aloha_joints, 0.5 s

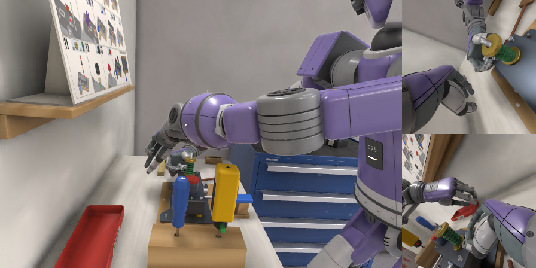R joints 45 51 -40 64 153 -59 -30, 483 -232 72, -17 96 -21, 99 17 0, 0, tips 18 35 106, 19 55 107, 7 44 68, -10 41 61. L joints 98 -4 -95 61 64 -35 -24, 581 -206 98, 50 1 -87, -3 100 0, 20, tips 15 -29 125, 24 -64 126, 6 -64 125, -10 -40 66. Torso joints 453. Base. Camera 552 501 403, -16 -95 -26, -99 14 9
[1.707, -0.067, -1.652, 1.060, 1.109, -0.606, -0.417, 0.20, 0.015, -0.029, 0.125, 0.024, -0.064, 0.126, 0.006, -0.064, 0.125, -0.010, -0.040, 0.066, 0.784, 0.889, -0.691, 1.126, 2.675, -1.031, -0.521, 0.00, 0.018, 0.035, 0.106, 0.019, 0.055, 0.107, 0.007, 0.044, 0.068, -0.010, 0.041, 0.061, 0.453, 0.000, 0.000, 0.000]

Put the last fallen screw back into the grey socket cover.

[1.708, -0.067, -1.652, 1.060, 1.109, -0.607, -0.417, 0.20, 0.015, -0.030, 0.125, 0.024, -0.064, 0.126, 0.006, -0.064, 0.125, -0.010, -0.040, 0.067, 0.763, 0.865, -0.636, 1.115, 2.623, -1.048, -0.500, 0.00, 0.018, 0.037, 0.106, 0.020, 0.054, 0.106, 0.007, 0.044, 0.067, -0.010, 0.041, 0.060, 0.453, 0.000, 0.000, 0.000]
